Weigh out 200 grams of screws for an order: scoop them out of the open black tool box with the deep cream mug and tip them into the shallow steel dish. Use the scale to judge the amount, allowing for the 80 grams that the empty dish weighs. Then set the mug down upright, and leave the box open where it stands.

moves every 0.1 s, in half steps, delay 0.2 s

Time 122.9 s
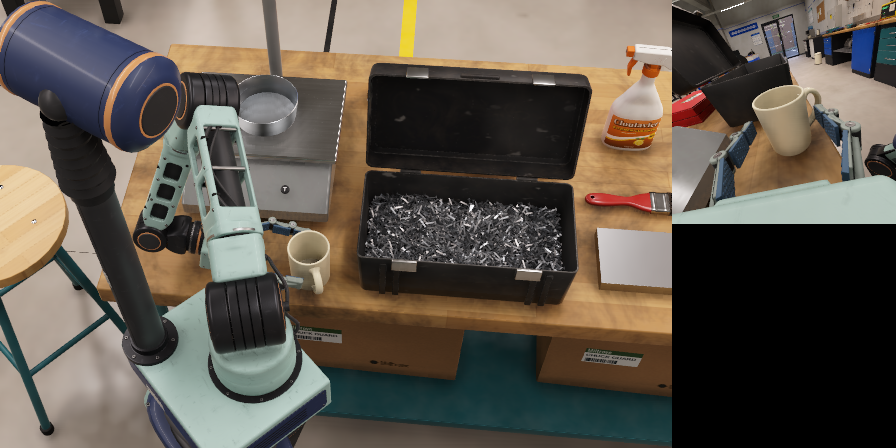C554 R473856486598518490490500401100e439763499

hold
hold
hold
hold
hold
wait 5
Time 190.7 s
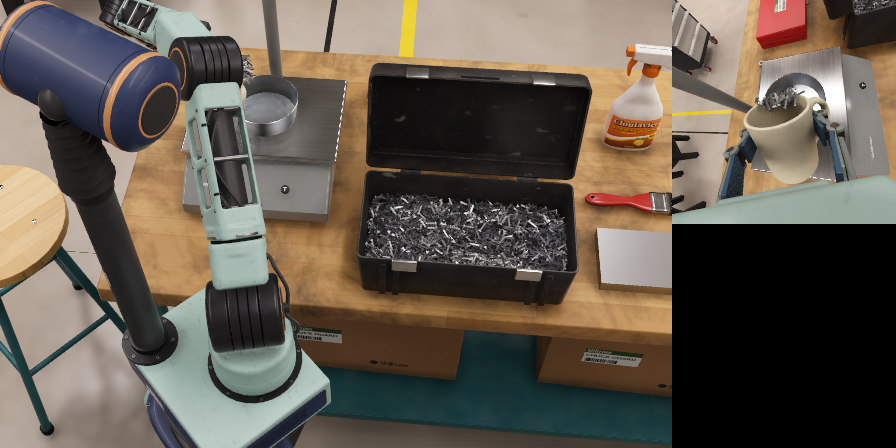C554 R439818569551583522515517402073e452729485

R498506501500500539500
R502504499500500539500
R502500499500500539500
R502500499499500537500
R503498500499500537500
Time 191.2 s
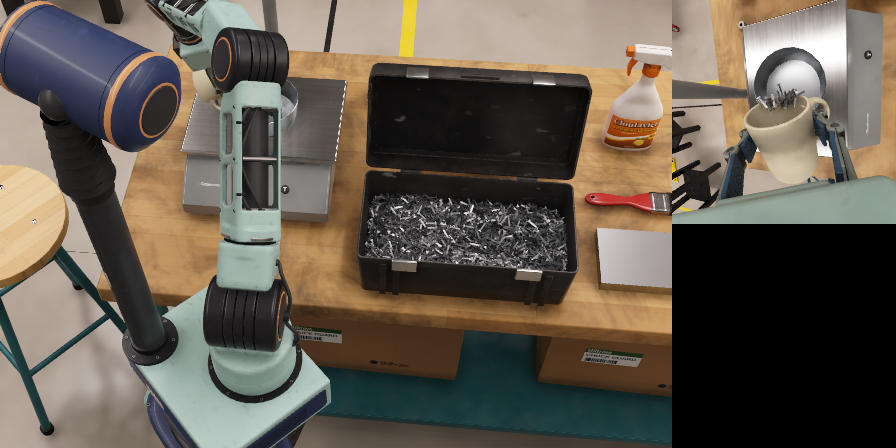C554 R439821569519596522508521403073e469724481

R504500499499500537500
R506500498499500537500
R506500498499500537500
R507500500499500537500
R507500500499502530500
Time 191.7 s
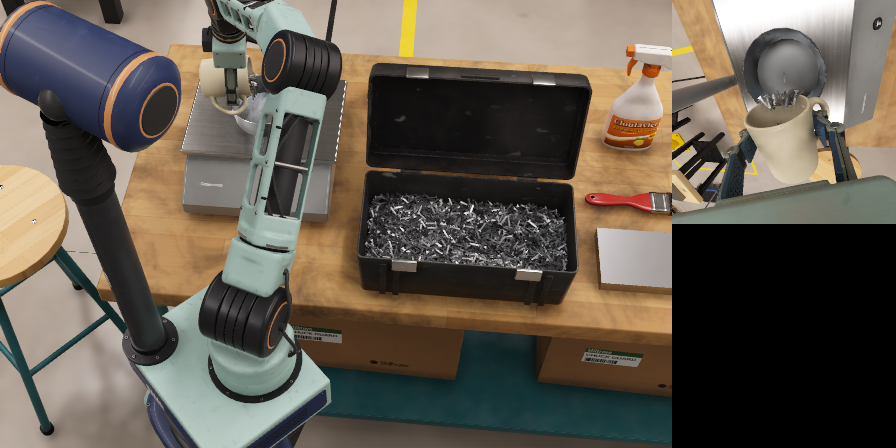C554 R440821569484596522500523403073e488726478

R504498499499500520500
R499498498
R500498500500500503500
hold
R502498499
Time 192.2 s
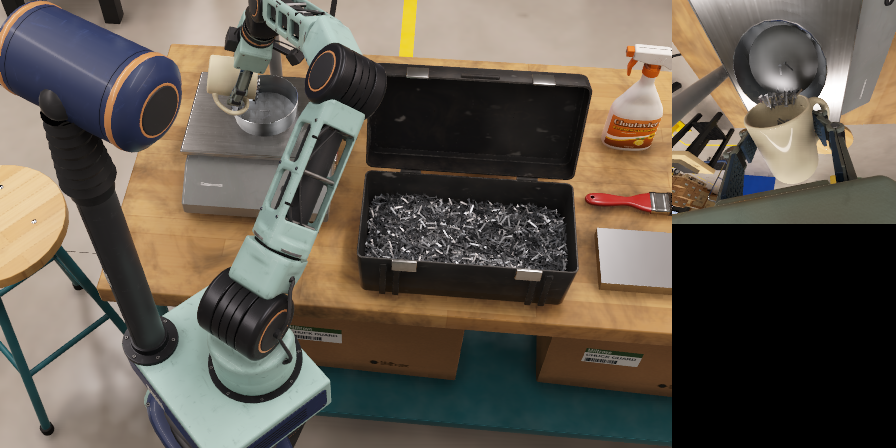C554 R441821569466591522496522403073e497730476

hold
hold
hold
hold
hold
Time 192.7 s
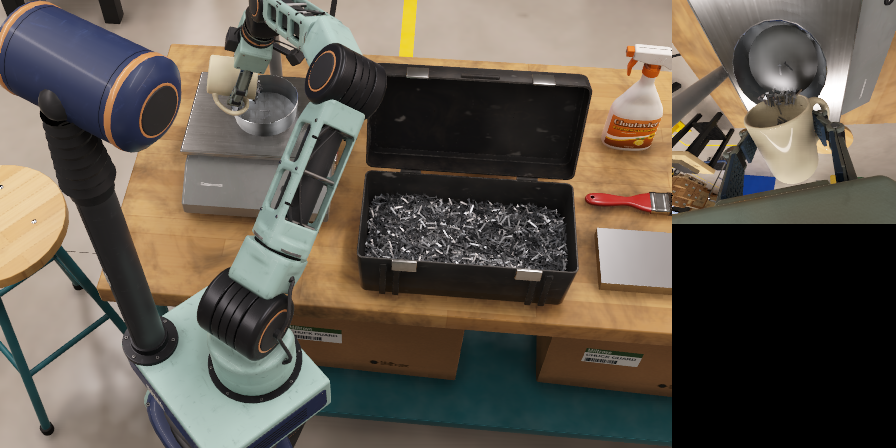C554 R441821569466591522496522403073e497730476

hold
hold
hold
hold
hold
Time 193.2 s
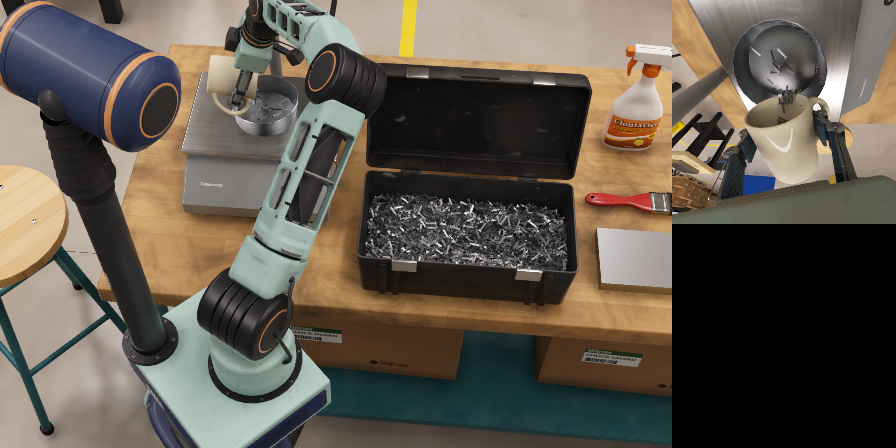C554 R441821569466591522496522403073e497730476

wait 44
R502496499501500504500
R503496500500500510500
R506496498498500518500
R506494498500500524500
R509494499501500526500
R507494500500500527500
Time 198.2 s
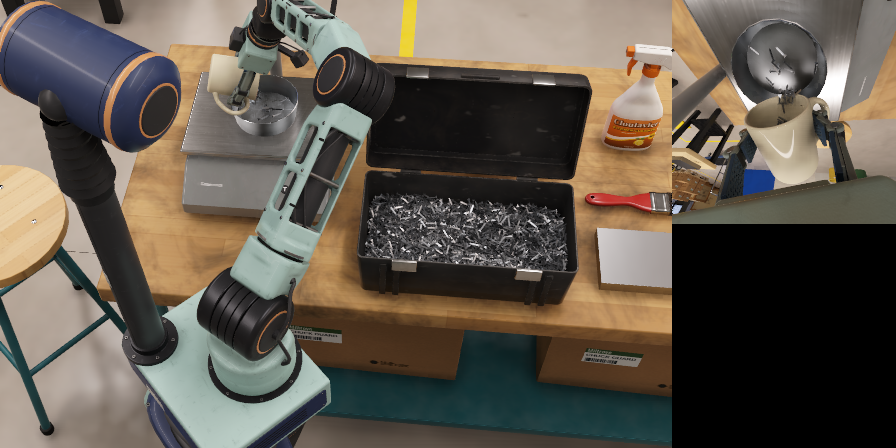C554 R441821569457588522494521402073e504734475

R507494500499500530500
R510492500501500529500
R510492500500502527500
R509492499500500524500
R506496498499500520500
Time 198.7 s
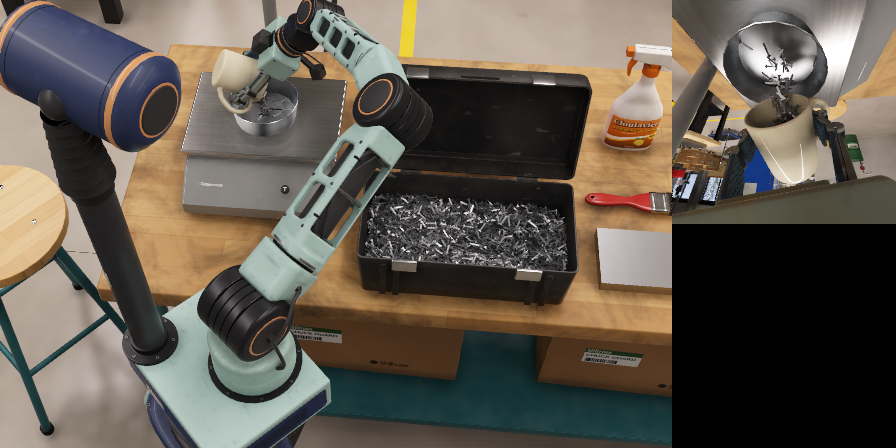C554 R444819569436574523488520403073e518747473

R504496499499500513500
R500498500500500507500
hold
R502500499
hold
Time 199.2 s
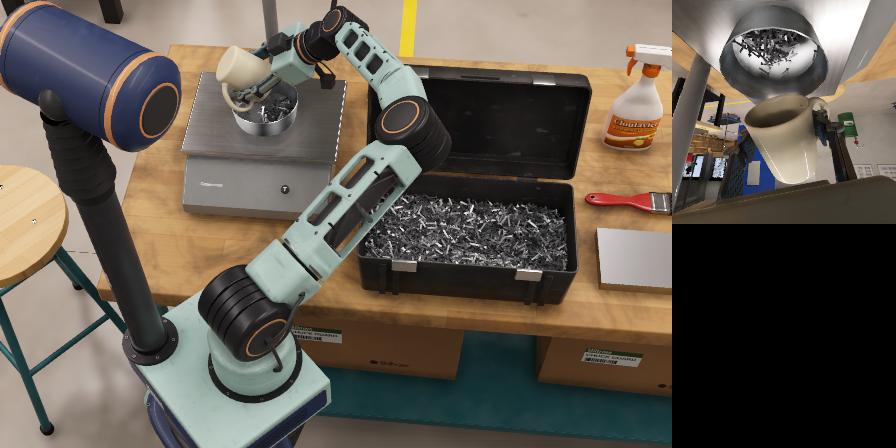C554 R445819569427564523486518403073e522754472

hold
hold
hold
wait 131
R498496494498500494500
R497494485497498485500
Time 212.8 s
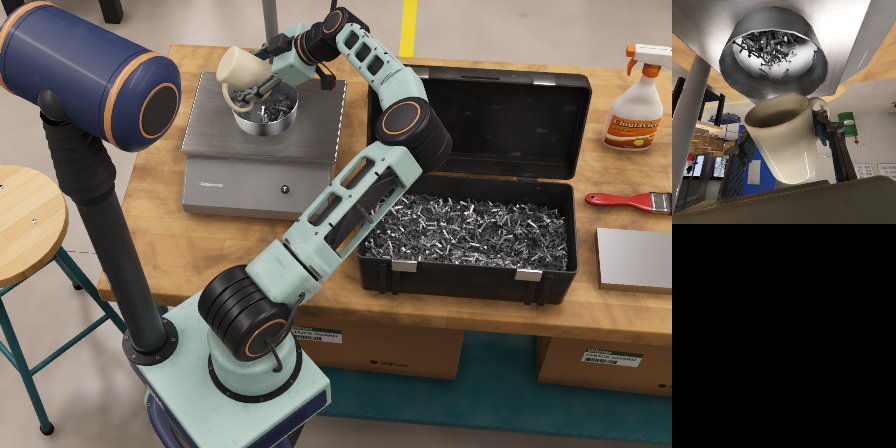C554 R445819569427564523486518403073e522754472

R493490476496498476500
R491490467491498470500
R492488461490498465500
R496488456490498465500
R507488441490498468500
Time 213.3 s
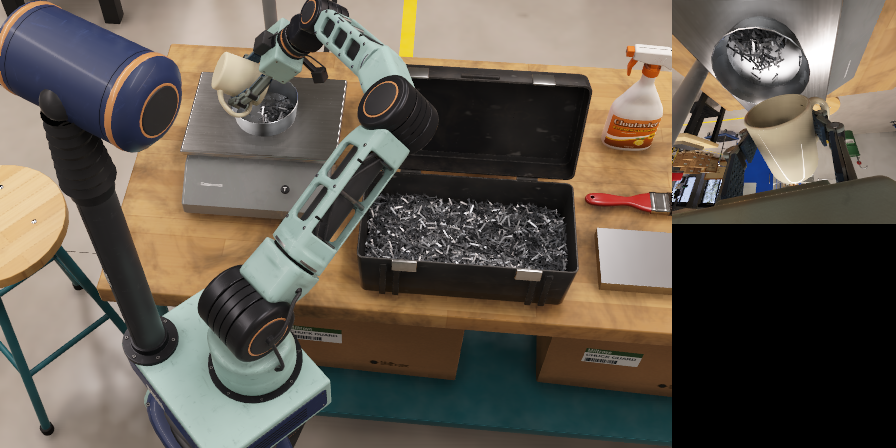C554 R443817562443581518490515402073e513737470

R520490425488498469500e467436464
R532494414486500473500e474440457
R536496406484500474500e473440451
R542496404486500476500
R546496406485500479500
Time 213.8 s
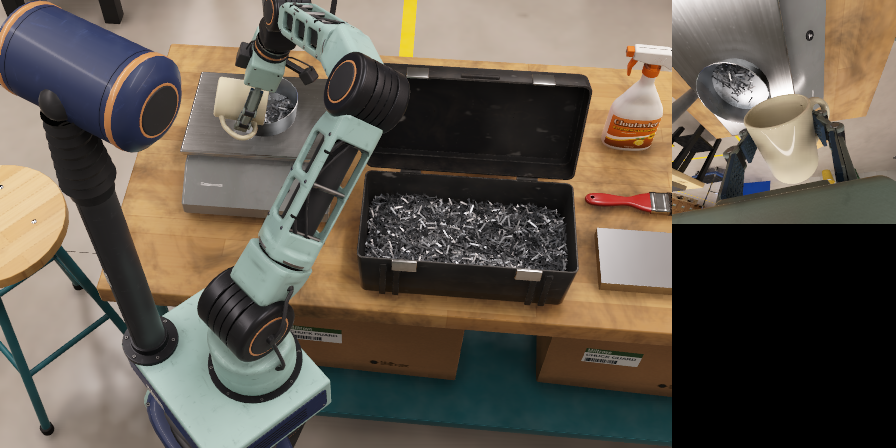C554 R449816541469595508494506400073e503718460

R557500414485502486500
R567504421489502491500
R572504425489502495500
R573504427489502495500
R577506429489502495500
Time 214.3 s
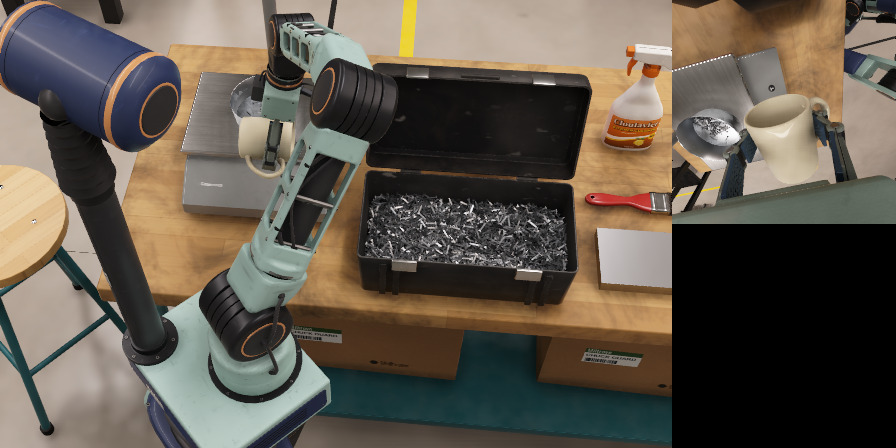C554 R467817515482598497492495400073e500708444

R579506435490502497500
R586510449493502500500
R593512466495500503500
R597516478499500506500
R602518485499500506500
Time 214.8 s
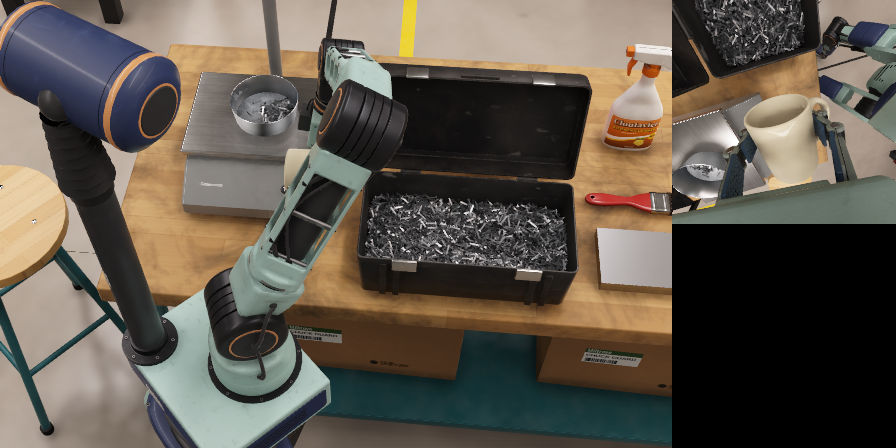C554 R488819502482598492491490401073e505706432

R601518487500500507500
R602518489500500507500e559542483
R601522487501500509500
R600528489501500509500
R595536492502500513500
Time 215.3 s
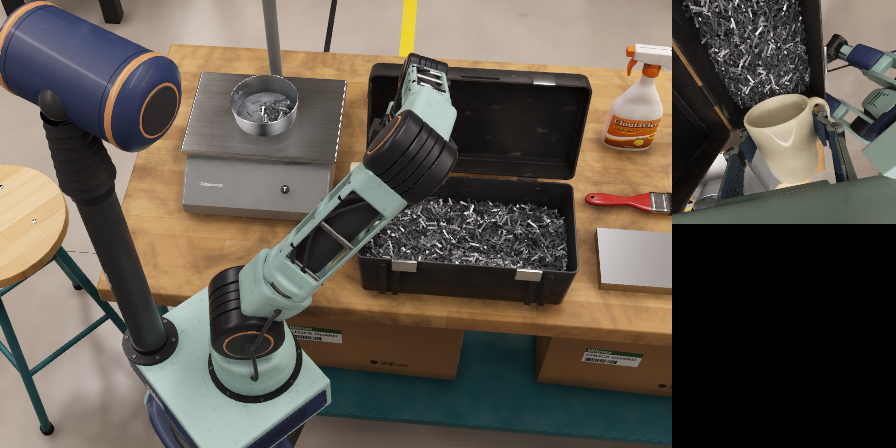C554 R516825498474596492492489401073e520717427

R592542492500500517500
R589544491501500519500
R583542493502500516500
R564532494501502512500
R541522496500502507500
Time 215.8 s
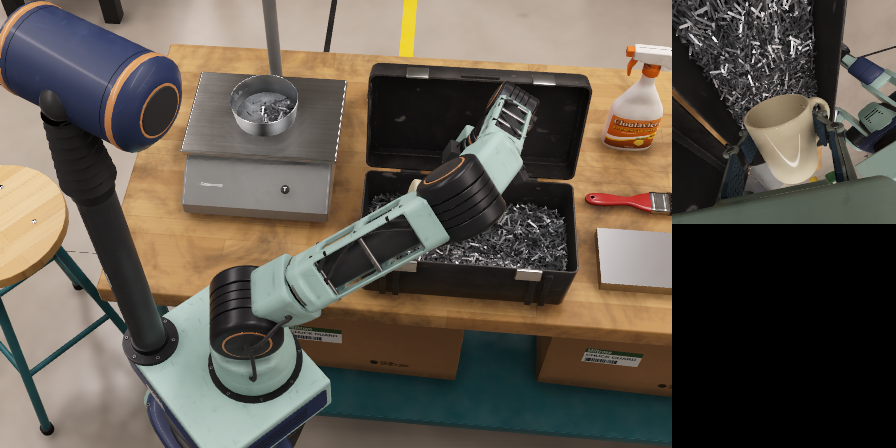C554 R541836496459591493494490401073e537738427

R519510499502500503500
hold
hold
R500496500
hold
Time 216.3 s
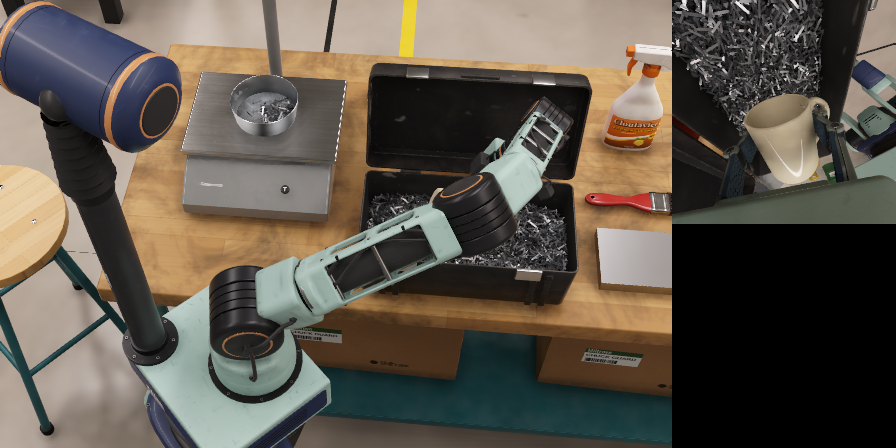C554 R547839495455589494494490401073e540743428

hold
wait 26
R512512499
R528526498499500498500
R547544497
R560554495499500496500
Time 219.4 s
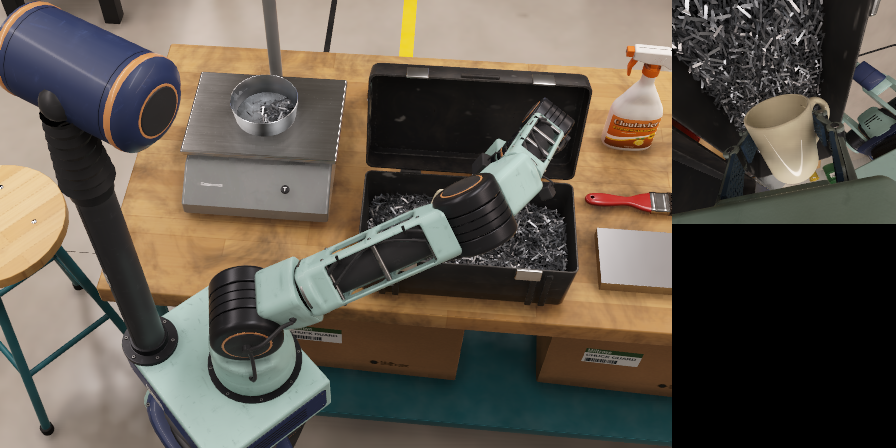C554 R550842495456589494494490401073e541746429

R567550494500500493500
R570538492499500491500
R567522494499500491500
R566514493499500491500
R564508494499500491500
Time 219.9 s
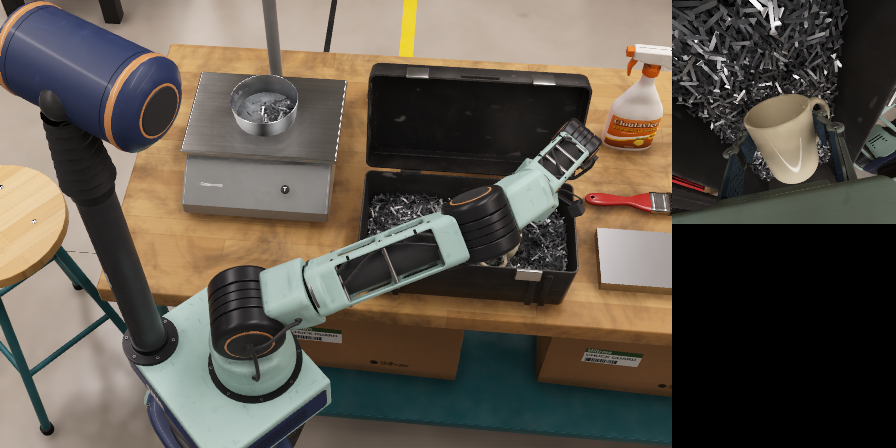C554 R567853493460591493493489401073e545759434

R559504493500500490500
R560502492500500483500
R557502491498500477500
R550498494497500468500
R546496492497502461500
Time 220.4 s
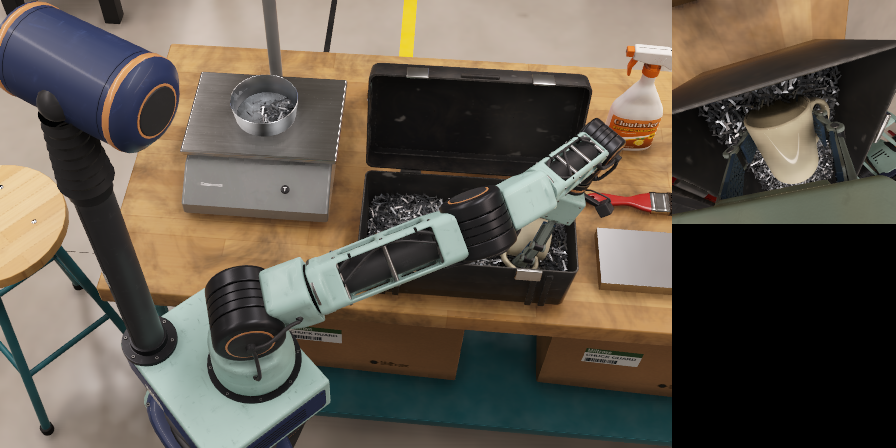C554 R581853493472596492493490401073e544761438

R539490492497502458500e483432480
R531484493497502461500
R520478493498500462500
R509474496498500462500
R502470499496500463500
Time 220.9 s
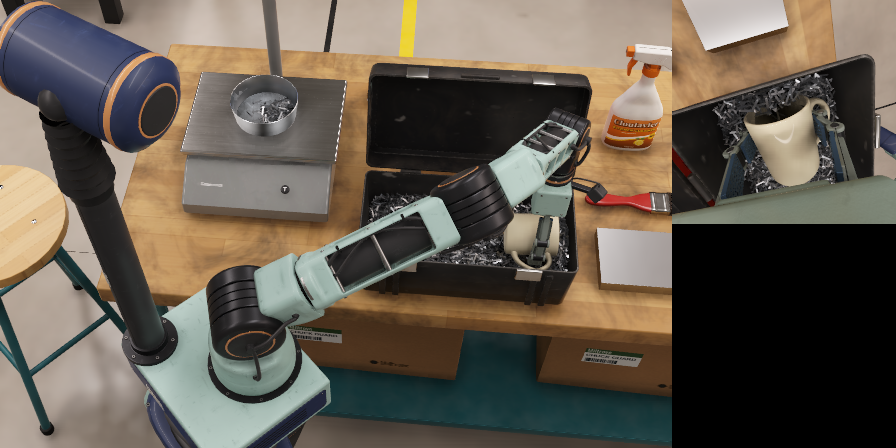C554 R585851492503599490489490401073e539743434

R496470501496500463500
R488472504496500463500
R482474503497500465500
R480474502496500466500
R475474503496500466500
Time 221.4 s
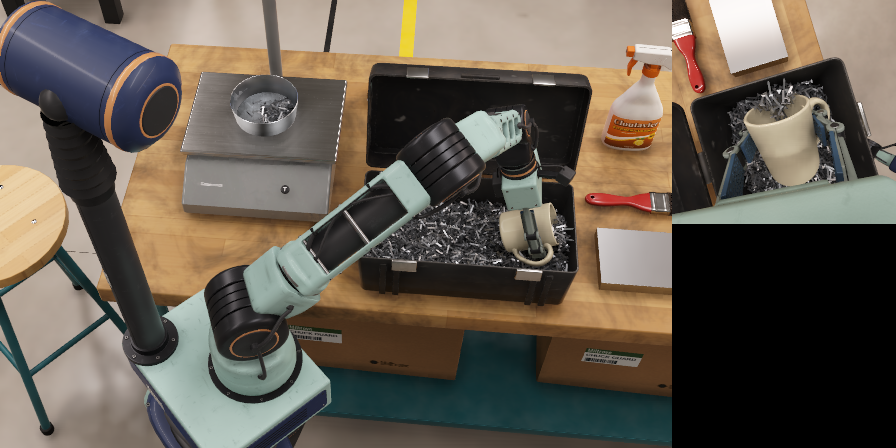C554 R584845492537592487485492401073e525727440

R468474503497500468500
R463476504496500471500
R465480503497502475500
R475484503498502484500
R488492501498500494500
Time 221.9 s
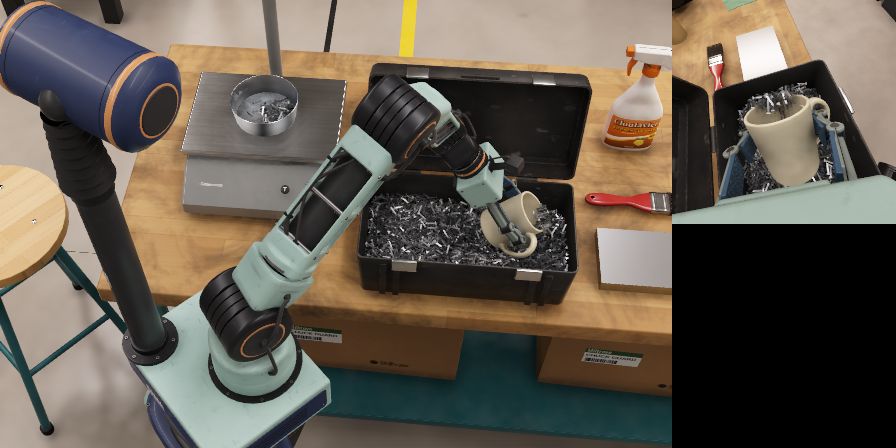C554 R576839493563576484483494402073e512719451

hold
hold
R497498500
hold
hold
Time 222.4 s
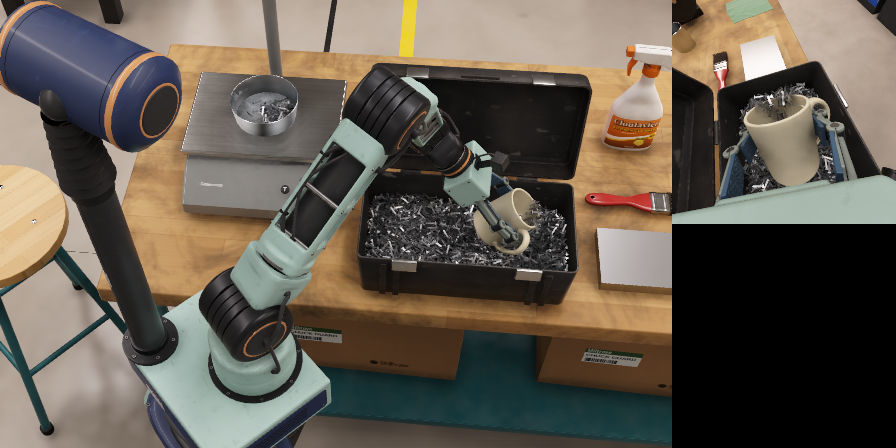C554 R574838493565574484483493402073e510718452

hold
R500498500
hold
hold
hold
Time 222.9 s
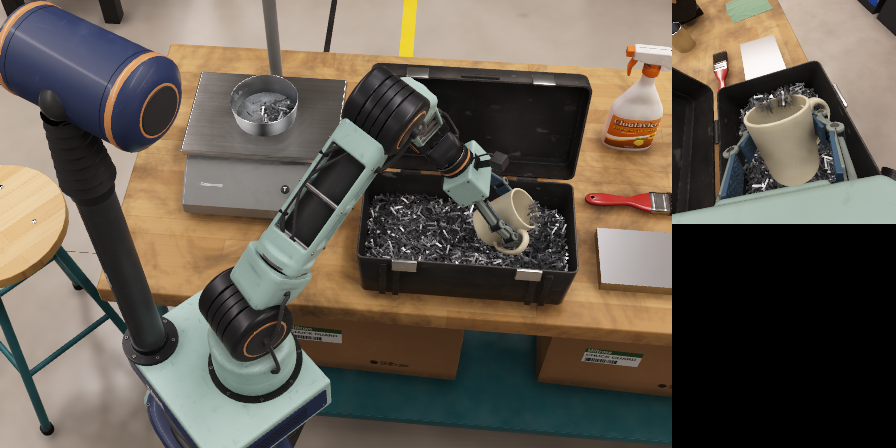C554 R574838493565574484483493402073e510718452

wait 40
R493486500500500493500
R487474502500500486500
R477458502497500475500
R468448503495500469500
R455444505497500468500
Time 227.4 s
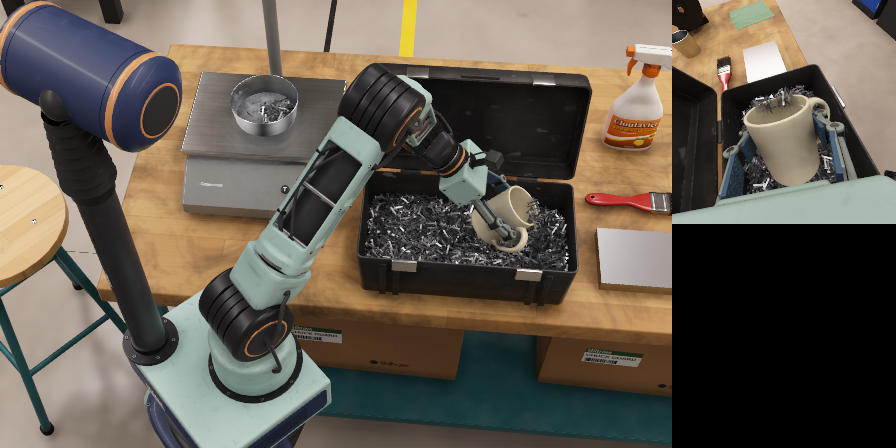C554 R572834493570569484482495402073e506716454

R440446505496500471500
R425454504497500475500
R410458507498502480500e461496525
R402464510497502485500
R399472510496502488500
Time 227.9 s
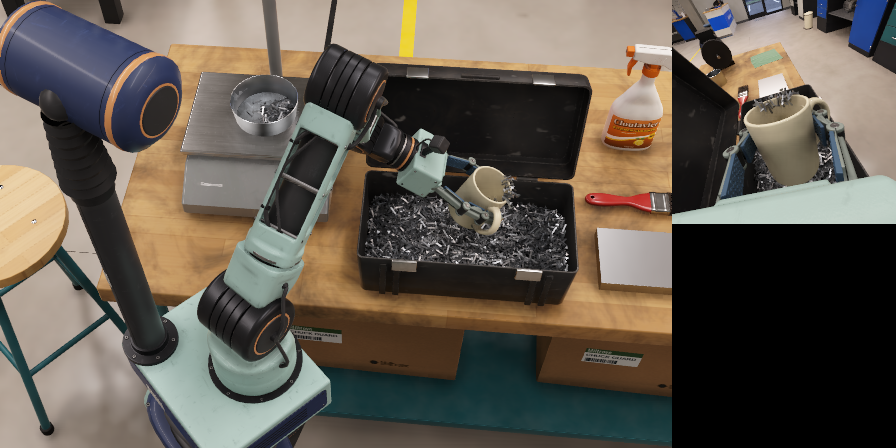C554 R556820494587547483482497402073e494713460

R398480511499502491500
R403486512499502496500
R421490509498500497500
R447492505
R472496502
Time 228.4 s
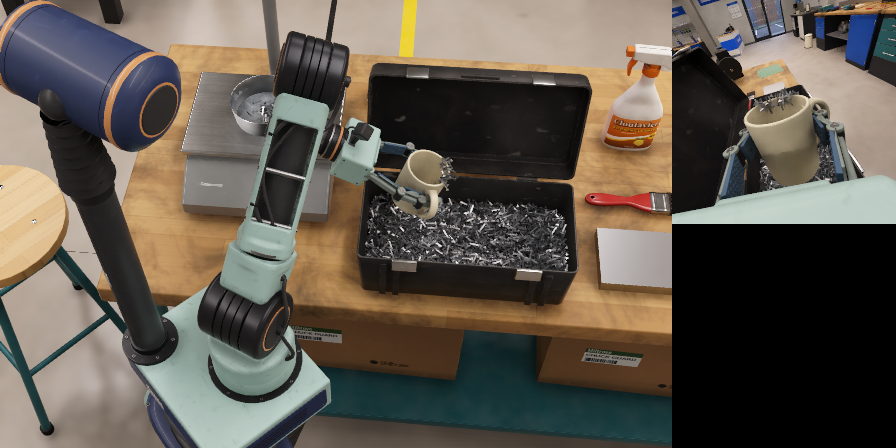C554 R530814497591538482481498402073e483714467

hold
hold
hold
hold
hold
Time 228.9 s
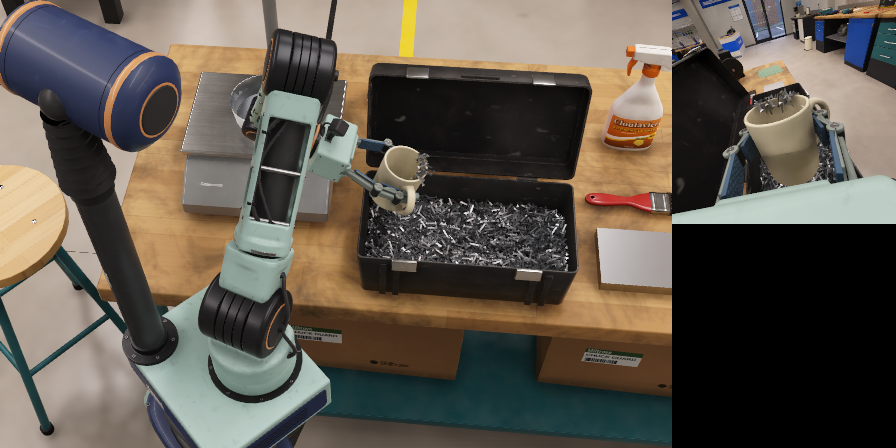C554 R525813498591537481481497402073e482714468

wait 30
R483498504502498499500
R463498509502496499500
R435496516500492500500
R418494519501488502500
R409494520503486500500
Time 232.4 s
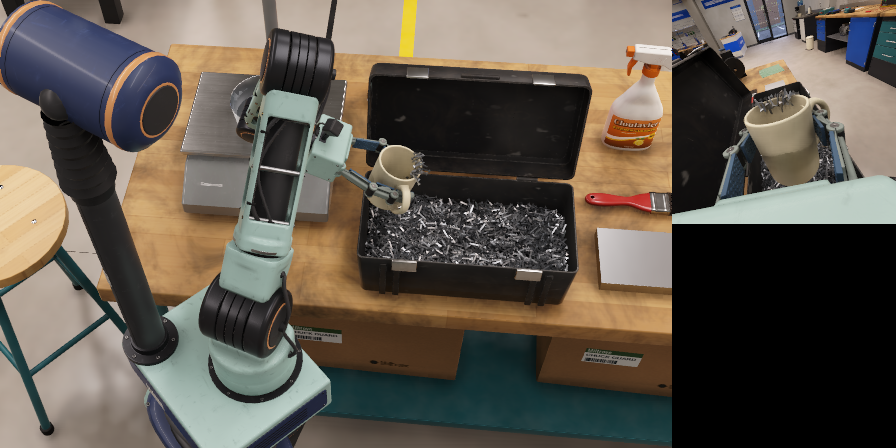C554 R520813499591537484483498401073e478714469

R407494521503486500500
R408494523500488500500e467512519
R410494525501488502500
R414498534501488502500
R423498547501488502500
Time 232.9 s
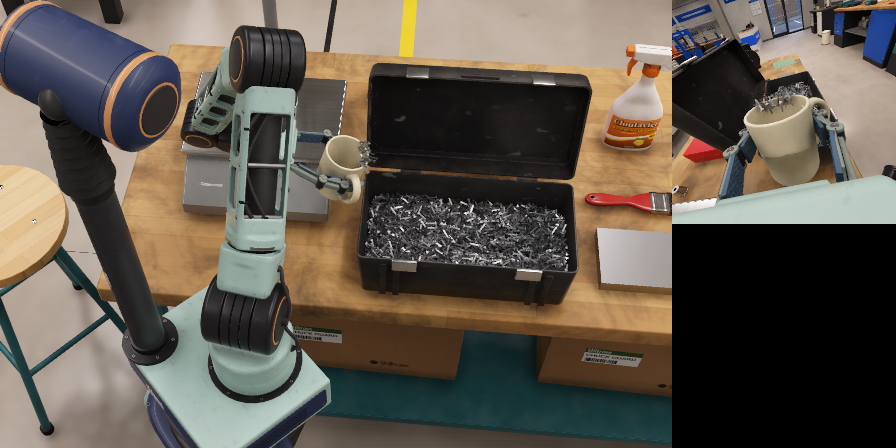C554 R495812506593538496496499400073e468716473

R433500557502488503500
R440500567502490503500
R440500571501490504500
R440502574501488504500
R441500573501488504500e459520514
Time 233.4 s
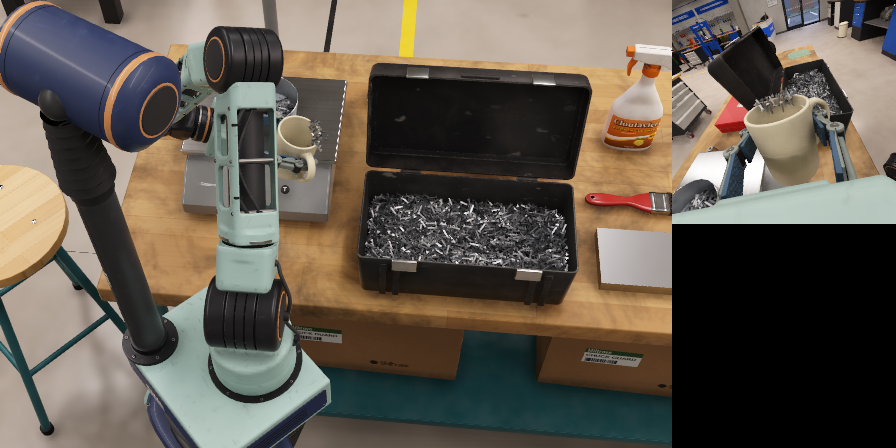C554 R475811521592540506506500400073e459722480

R441500573502488506500
R443500572503490508500
R447502571504494509500
R452502571504498512500
R455502568502500513500
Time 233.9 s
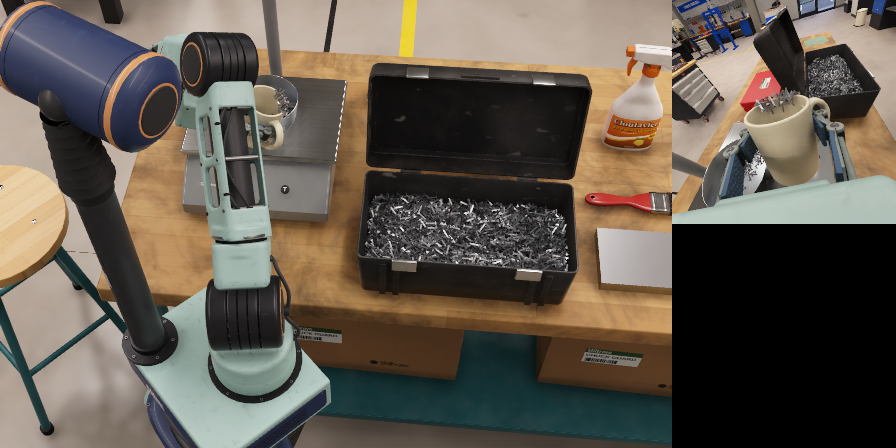C554 R457812543588546514514502401073e450730486

R457502567503500515500
R458502569504500517500
R458502566503500518500
R464506560503500518500
R474510543504500524500e506520513
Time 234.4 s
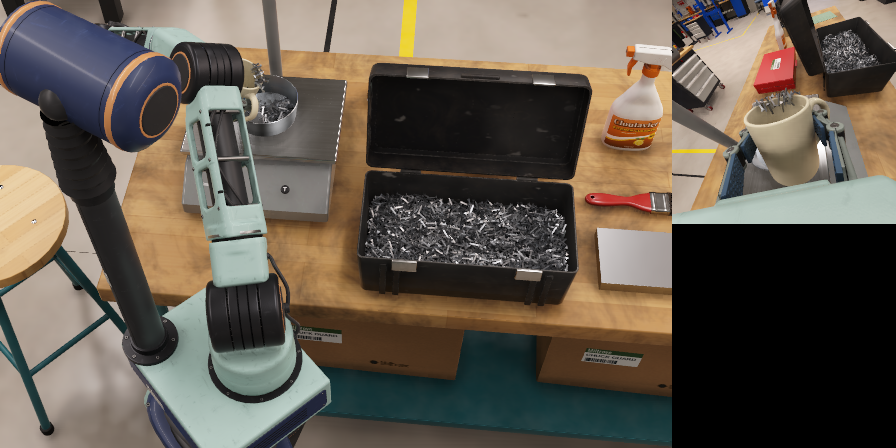C554 R446813560582556513512505401073e443741492

R484512526502500530500
R494512512501500536500
R495516503502500538500
R497516500500500539500
R497516500500500539500
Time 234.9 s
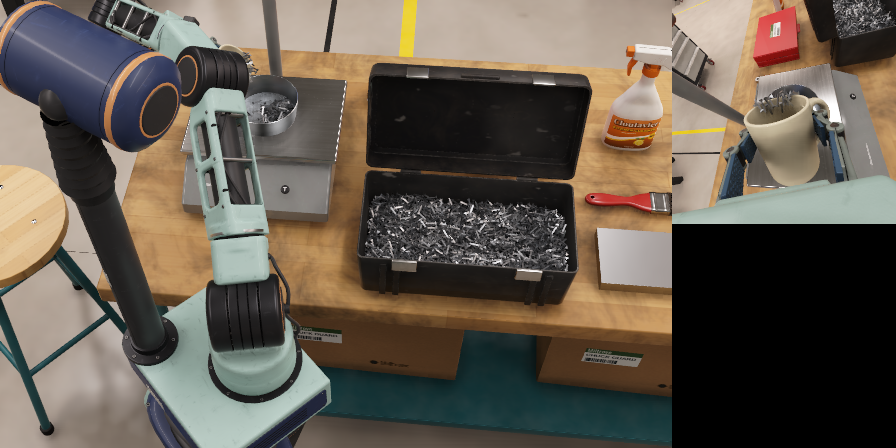C554 R440817568564576513509510401073e450741493

R498512501500500539500
R500510500499500537500
R502504499499500537500
R502502499500500539500
R503502500499500540500
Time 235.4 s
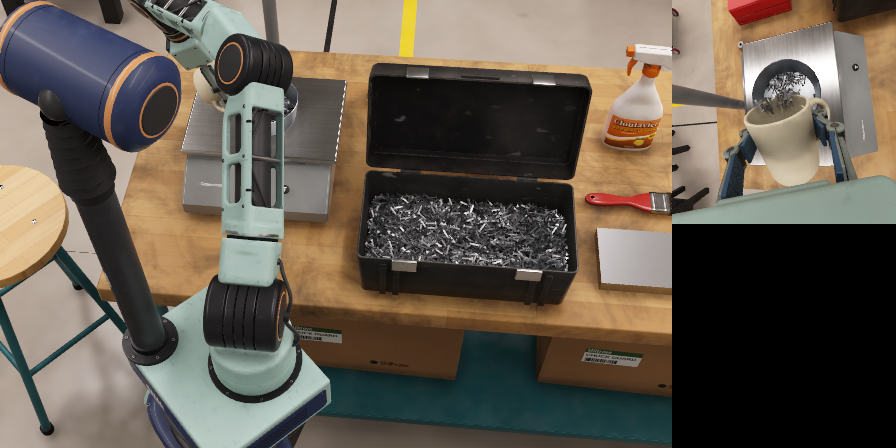C554 R440821568533593514506513401073e469735489

R504502499499500537500e575508489
R504502499500500534500
R504500499499500533500
R504500499499500533500
R506500501501500529500
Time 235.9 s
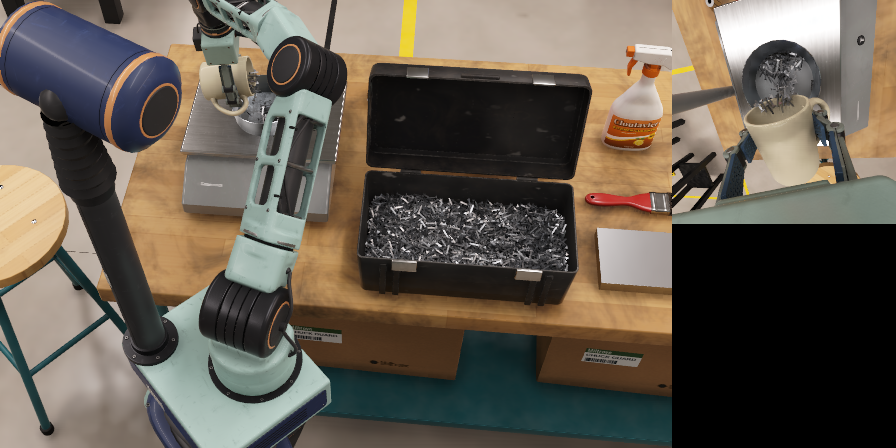C554 R441822568499599514501514401073e488736485

R504500499500500527500
R503498498498500526500
R504498499499500520500
R504498499500500514500
hold
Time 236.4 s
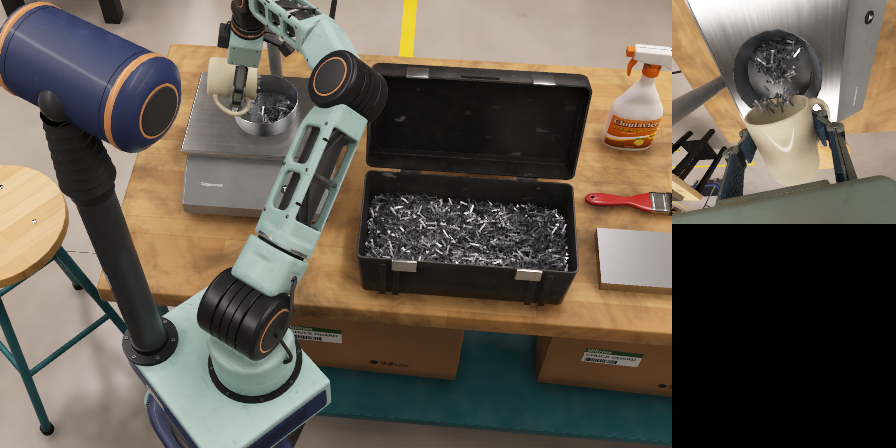C554 R442822568474596514497513401073e501741482

hold
hold
hold
hold
hold
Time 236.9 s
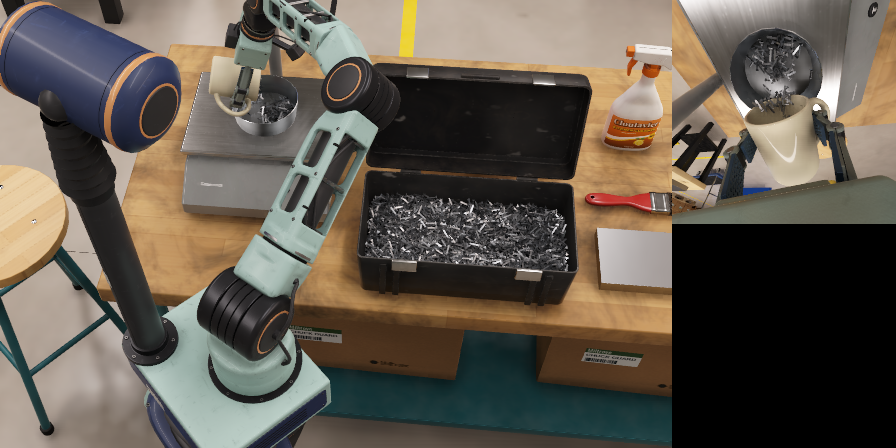C554 R442822568470594514497514401073e503742481

hold
hold
hold
hold
hold
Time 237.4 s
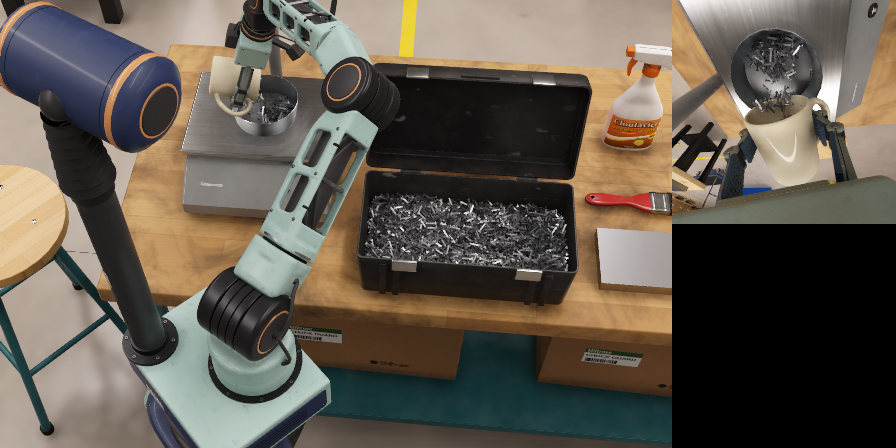C554 R442822568470594514497513401073e503742481

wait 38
R484496502507502507500
R472492502514504512500
R507492500510502508500
R539494500
R512498499
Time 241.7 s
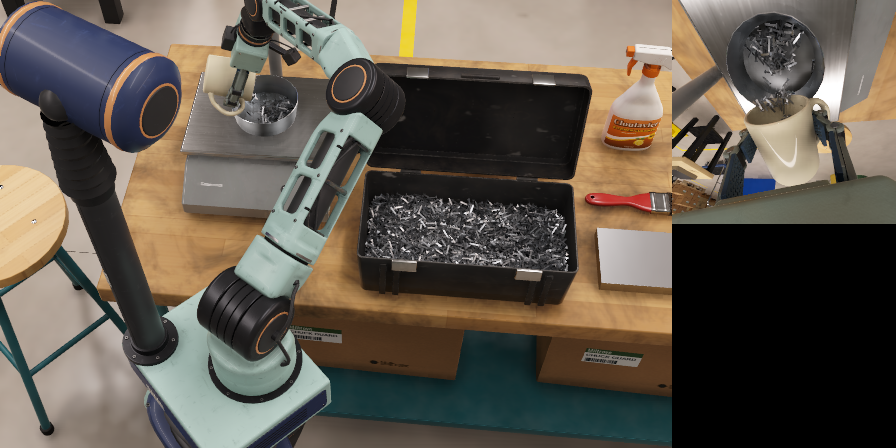C554 R440822568466592521494520402073e506741479

R466498500
R473498500
R517498500
R530498498
hold
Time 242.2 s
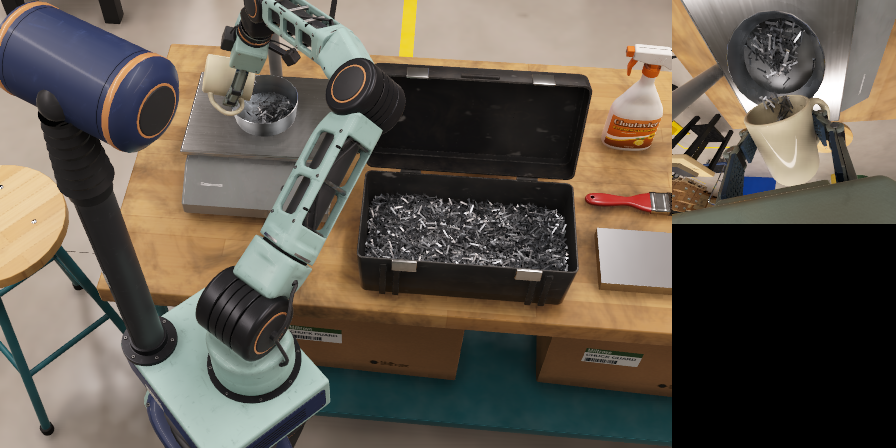C554 R442822569465591521494520402073e506740478

R497498500
hold
hold
hold
hold
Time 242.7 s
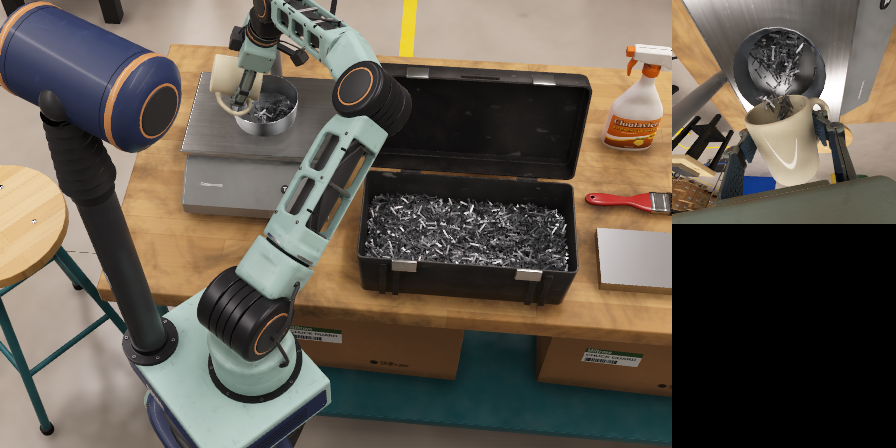C554 R442822569465591521494520402073e507741478

hold
hold
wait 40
R480498499
R470498499
R502498499
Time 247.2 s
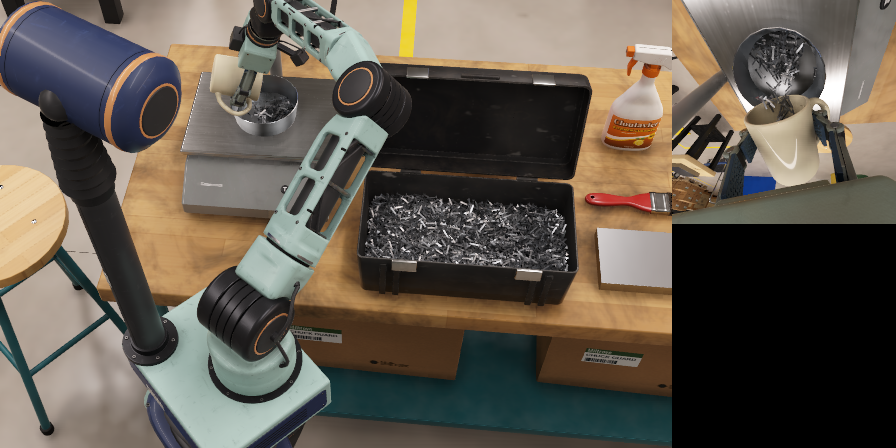C554 R440822569465591520494520402073e506741478

R540496498
R516496498e514506495
R466498500
R473500500
R517498500
